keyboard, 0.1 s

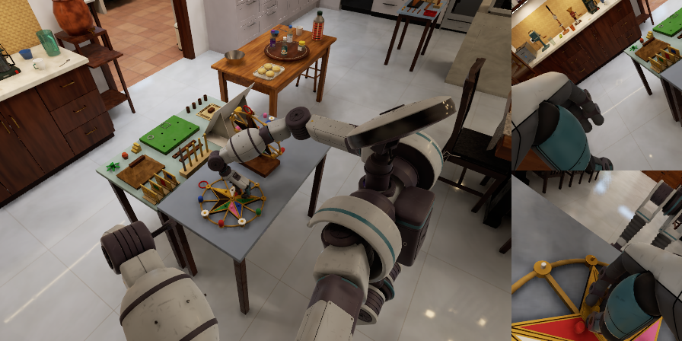R -96 1250 1059, 1 100 6, 89 2 -46, 8, tips 21 44 153, 34 73 155, 9 71 154. L -346 751 409, -3 100 2, 79 4 -62, 50, tips 21 -23 153, 34 -93 155, 9 -93 155. Base. Camera 2085, -1 71 70, 100 2 0

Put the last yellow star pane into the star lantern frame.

R> z11
